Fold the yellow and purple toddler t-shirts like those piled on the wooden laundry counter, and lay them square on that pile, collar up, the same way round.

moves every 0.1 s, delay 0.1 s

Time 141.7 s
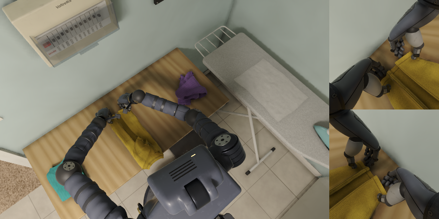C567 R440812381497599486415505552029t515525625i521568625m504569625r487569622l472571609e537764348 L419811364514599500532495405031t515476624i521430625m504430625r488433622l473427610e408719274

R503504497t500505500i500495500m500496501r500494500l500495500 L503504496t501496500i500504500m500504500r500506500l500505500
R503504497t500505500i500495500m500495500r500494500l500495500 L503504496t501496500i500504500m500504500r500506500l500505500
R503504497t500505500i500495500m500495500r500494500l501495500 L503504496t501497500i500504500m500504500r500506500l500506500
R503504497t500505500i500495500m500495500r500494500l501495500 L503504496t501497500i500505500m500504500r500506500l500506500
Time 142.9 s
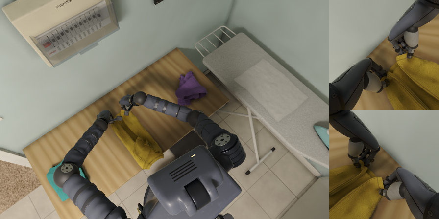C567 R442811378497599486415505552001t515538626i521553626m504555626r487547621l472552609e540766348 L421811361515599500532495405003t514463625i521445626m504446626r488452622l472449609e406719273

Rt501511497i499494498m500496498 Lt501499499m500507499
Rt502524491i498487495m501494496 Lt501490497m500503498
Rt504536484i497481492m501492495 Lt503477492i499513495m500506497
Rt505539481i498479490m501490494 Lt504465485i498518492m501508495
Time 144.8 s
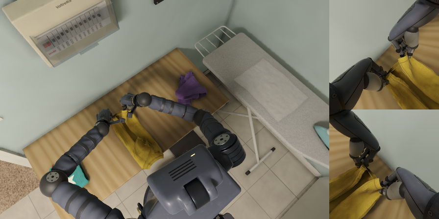C567 R446794373490599494415494552000t515540625i523552626m504553626r487547621l472549609e549766349 L425794356507599508532506406000t515461625i522447626m503449625r487453622l472451609e399710264

R513479483503500503500 L514480483504500502500
R515483482504500502500t502520493m501493497 L514482482503500502500
R514484482504500503500i496486495 L514483482503500503500
R515485481503499503500t502518493i497487495 L515485482503500503500e496495491
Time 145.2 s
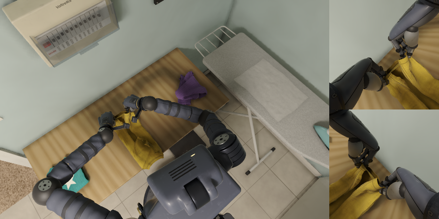C567 R452785367486599500415488551000t515541625i523552626m504553626r487547621l472549609e555768349 L430785350503599514532512406000t515461625i522447626m504449626r487453622l472451609e396708257

R516485481503499503500t502518493 L516486481503500503500e496496491
R517488480503500502500 L517488479503500503500e496499491
R517490479503500502500 L517490478503500502500e497500492
R516492478503500502500 L517493478503500502500t502481493i498513495e498502494
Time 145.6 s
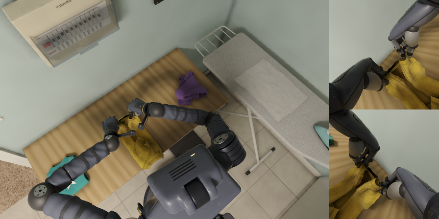C567 R458779359481598505416481550000t514540625i523551626m504553626r487547621l472549609e561769347 L437779341498598519532519407000t515461625i522447626m504449626r487453622l472451609e394707253

R517494478503500503500 L517495479503500503500t501482494i498512496e499504497
R512498485502500502500 L513498485502501502500
R505499494
R500500500 L500500500500500500500t502481493i497512495m501506497
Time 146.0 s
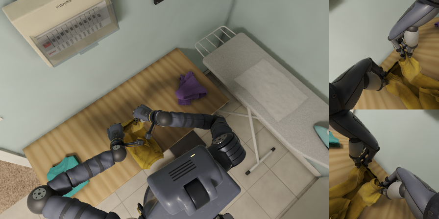C567 R465776350477597509416476549000t514540625i524551626m504553626r487547621l472549609e568772344 L444776333495597524530524408000t515460625i523448626m504449626r487453622l472451609e393708251

hold
Li498513495
Lt502482493m500506497
hold
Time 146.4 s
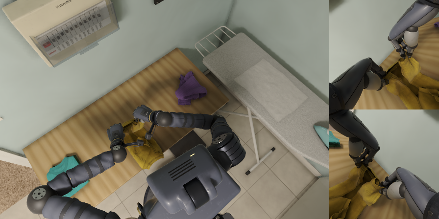C567 R465776350478597509416476549000t514540625i524551626m504553626r487547621l472549609e568772344 L444776333495597524530524408000t515460625i522447626m504449626r487453622l472451609e393708251

hold
hold
R507502490502500501500 L508501491502500502500
R515503481504500503500 L516503481504500503500
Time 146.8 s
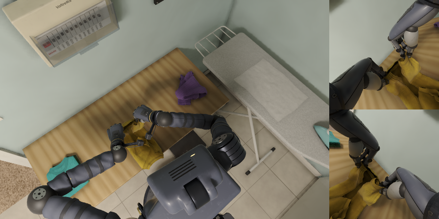C567 R465776350478597509416476549000t514540625i524551626m504553626r487547621l472549609e568772344 L444776333495597524530524408000t515460625i523448626m504449626r487453622l472451609e393708251

R519505476505500504500 L520505476504500503500t502480492i497514495m501506497
R519506477505500504500e526503484 L519506476504500503500t501482493i497513495e503516504
R518509478504500503500e527501483 L518509478504500504500e505517506
R517510479504500503500e526502481 L517510479504500504500e506520507
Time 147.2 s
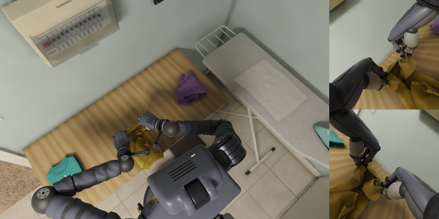C567 R472778341473595516418469548000t514540625i524551626m504553626r487547621l472549609e577774337 L451778324491595529529531409000t515460625i523448626m504449626r487453622l472451609e394715251

R517511479504500503500 L517512479505500503500t502481493e507523507
R517512479505500504500 L517513479505500504500
R516514480505500504500 L516514480505500504500
R515516480505500504500 L515516481504500504500e511533500
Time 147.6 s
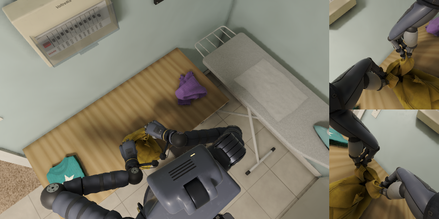C567 R479783333468592522420461545000t514540625i524551626m504553626r487547621l472549609e589775329 L458783316485592536527539412000t515460625i523448626m504449626r487453622l472451609e397724255

R514518482505500504500 L514518482504500504500e512538493
R514520483504500504500 L514519482505500504500e513540488
R514521483505500504500 L513520483505500504500e514539485
R513521483505500504500 L513521484505500504500e514536484
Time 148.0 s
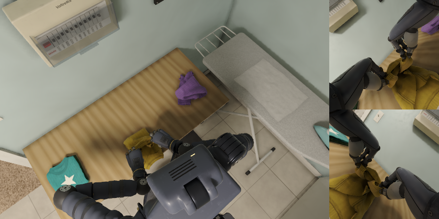C567 R485790325463588528422454542000t514540625i524551626m504553626r487547621l472549609e601772318 L464790308480588542525546415000t515460625i523448626m504449626r487453622l472451609e402740252

R512522485505500504500 L512522485505500504500e515534482
R511523486506500504500 L512523486506500504500e516532480
R511524487506500504500 L510525487506500504500e516529479
R509522488505500504500 L509523488505500504500e515524480
